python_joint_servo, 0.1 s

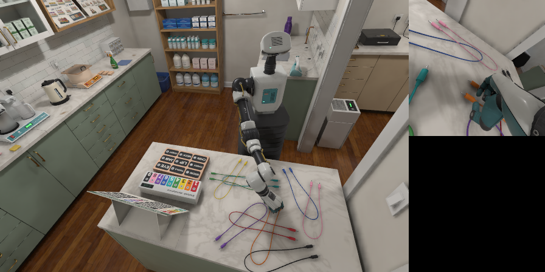R joints 53 -6 51 26 -81 -54, 648 -76 888, 0 1 -100, 51 86 1, 5, tips 17 32 107, 18 61 108, 6 44 74, -10 40 66, -21 39 60. Torso joints 366. Base. Camera 1152 -339 1898, -73 -7 -68, -1 100 -9
arm.servo_j([0.925, -0.112, 0.893, 0.456, -1.408, -0.941])
arm.gripper.move(0.005)
arm.move_thumb(0.017, 0.032, 0.107)
arm.move_index(0.018, 0.061, 0.108)
arm.move_middle(0.006, 0.044, 0.074)
arm.move_ring(-0.010, 0.040, 0.066)
arm.move_little(-0.021, 0.039, 0.060)
torso.move(0.366)
base.move(0.000, 0.000, 0.000)

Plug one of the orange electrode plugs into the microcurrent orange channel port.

arm.servo_j([0.923, -0.111, 0.875, 0.458, -1.391, -0.951])
arm.move_thumb(0.017, 0.032, 0.106)
arm.move_middle(0.006, 0.043, 0.074)
arm.move_little(-0.020, 0.039, 0.060)
